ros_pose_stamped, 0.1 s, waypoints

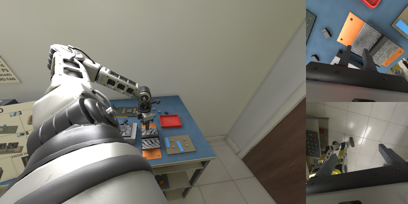R 280 -356 1143, 0 0 -100, 0 -100 0, 110. L 268 432 911, 0 0 -100, -13 -99 0, 31. Base. Head 57 36. Camera 88 74 1362, 44 68 -58, 84 -54 0
right_pose: {position: {x: 0.2799, y: -0.3560, z: 1.1426}, orientation: {x: -1.000, y: 0.000, z: 0.000, w: 0.000}}
right_gripper: {position: 0.1100}
left_pose: {position: {x: 0.2685, y: 0.4319, z: 0.9111}, orientation: {x: 0.998, y: -0.066, z: 0.000, w: 0.000}}
left_gripper: {position: 0.0309}
base: {forward: 0.0000, left: 0.0000, turn_left: 0.000}
head: {pan: 1.000, tilt: 0.620}

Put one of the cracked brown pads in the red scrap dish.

right_pose: {position: {x: 0.2793, y: -0.3561, z: 1.1420}, orientation: {x: -1.000, y: 0.000, z: 0.000, w: 0.000}}
left_pose: {position: {x: 0.2731, y: 0.4871, z: 0.9151}, orientation: {x: 0.998, y: 0.069, z: 0.000, w: 0.000}}
left_gripper: {position: 0.0310}
base: {forward: -0.0005, left: -0.0001, turn_left: 0.000}
head: {pan: 0.997, tilt: 0.620}
